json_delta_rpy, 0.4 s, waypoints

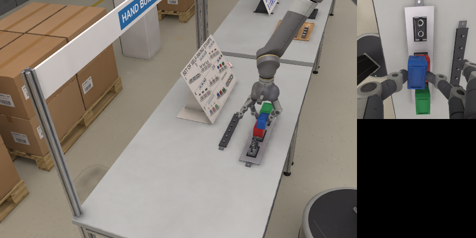R 517 -196 1000, 0 0 -100, 72 -70 0, 30, tips 0 -27 175, 30 95 177, 0 26 178, -30 94 176. Base. Camera 1157 1015 2028, -17 -78 -60, -96 27 -7

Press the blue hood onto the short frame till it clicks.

{"arm": {"position": {"x": 68.3, "y": 60.7, "z": -11.6}, "rotation": {"roll": -0.2, "pitch": -0.3, "yaw": 5.1}, "grip": 0.10, "thumb": {"thumb_x": 0.0, "thumb_y": 27.3, "thumb_z": -11.5}, "index": {"index_x": 0.0, "index_y": -0.4, "index_z": 0.2}, "middle": {"middle_x": 0.0, "middle_y": -43.1, "middle_z": -21.0}, "ring": {"ring_x": 0.0, "ring_y": 0.7, "ring_z": -0.2}}}
